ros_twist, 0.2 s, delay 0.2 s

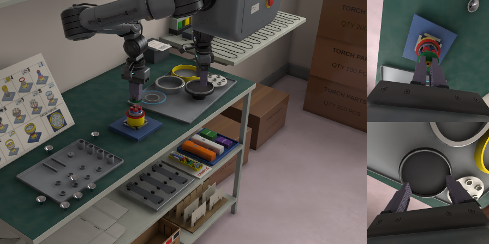R 276 -272 89, -1 0 -100, 69 -72 -1, 78. L 334 100 142, 0 0 -100, 98 19 1, 13. Base. Camera -791 1467 1125, 47 -71 -53, -82 -57 4

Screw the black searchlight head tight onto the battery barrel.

right_twist: {linear: {x: 0.002, y: 0.011, z: -0.019}, angular: {x: 0.00, y: 0.00, z: 0.00}}
right_gripper: {position: 0.078}
left_twist: {linear: {x: 0.000, y: 0.000, z: -0.020}, angular: {x: 0.00, y: 0.00, z: 0.00}}
left_gripper: {position: 0.009}
cmd_vel: {linear: {x: 0.000, y: 0.000}, angular: {z: 0.00}}
